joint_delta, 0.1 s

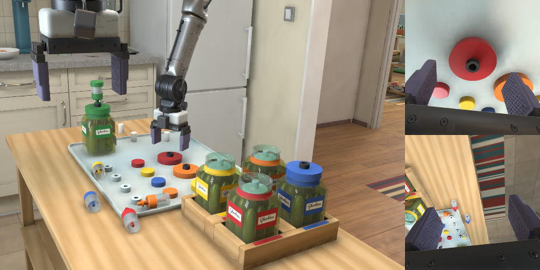R joints 56 11 -70 84 55 -97 65, 518 10 1190, 0 0 -100, 0 -100 0, 94. L joints -40 54 -44 91 -1 -27 6, -46 414 867, 0 0 -100, 87 50 0, 94. Torso joints 680. Base. Camera 1127 -144 1330, -82 47 -32, 49 87 4

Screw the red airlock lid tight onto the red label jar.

R500501500501500499500500 L515486492474503509491500 B500500500
